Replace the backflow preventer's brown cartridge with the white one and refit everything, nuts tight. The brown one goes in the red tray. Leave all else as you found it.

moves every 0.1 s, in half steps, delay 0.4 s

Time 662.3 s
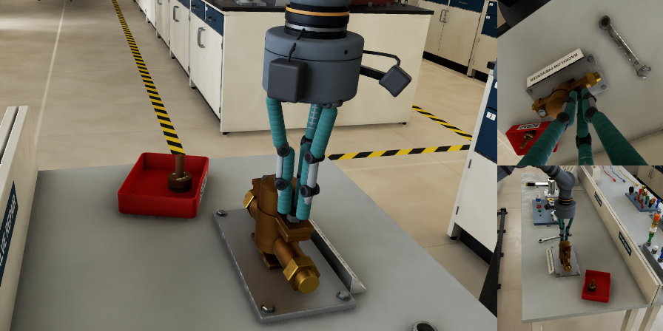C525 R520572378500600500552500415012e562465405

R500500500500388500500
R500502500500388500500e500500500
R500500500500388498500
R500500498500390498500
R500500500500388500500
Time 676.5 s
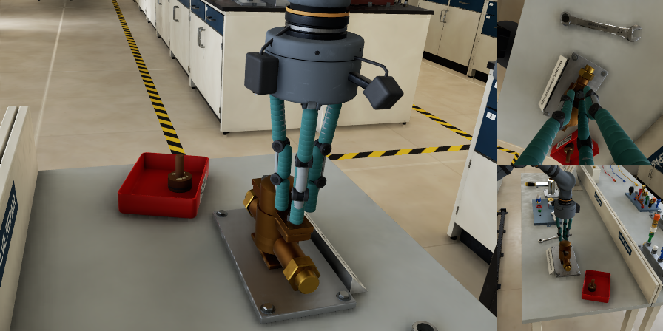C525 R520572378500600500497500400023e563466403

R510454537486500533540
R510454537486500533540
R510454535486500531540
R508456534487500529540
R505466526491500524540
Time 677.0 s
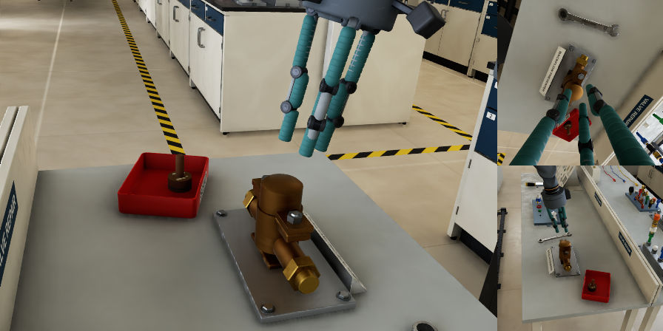C525 R522552385475596489498488401040e581447413

R503478520495500518540
R502490510498500508540
R500498504500500502539
hold
R500502500
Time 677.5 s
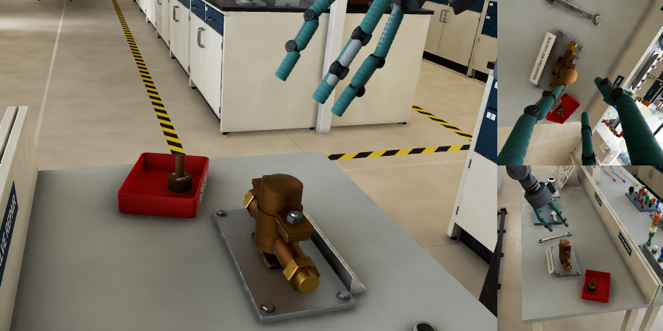C525 R524540394450584478503476403085e599437425

hold
hold
hold
hold
hold
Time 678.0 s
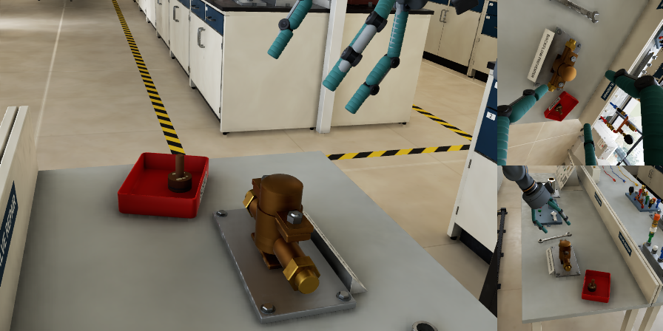C525 R524540395448583478504476403125e601437427

hold
hold
hold
hold
hold
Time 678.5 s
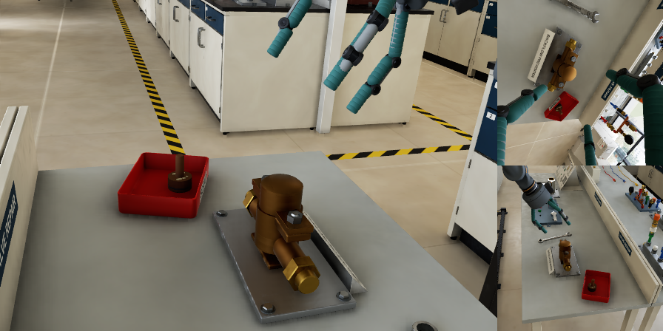C525 R524540395448583478504476403128e601437427

hold
hold
hold
hold
hold
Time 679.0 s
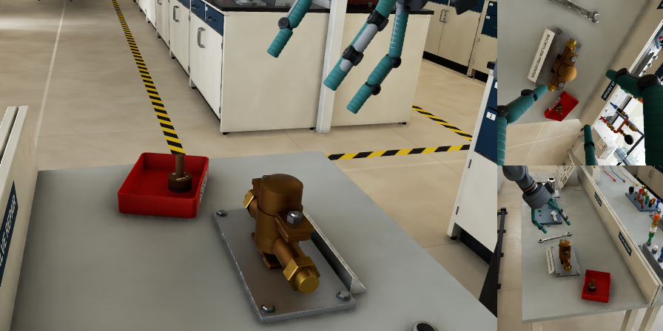C525 R524540395448583478504476403128e601437427

done
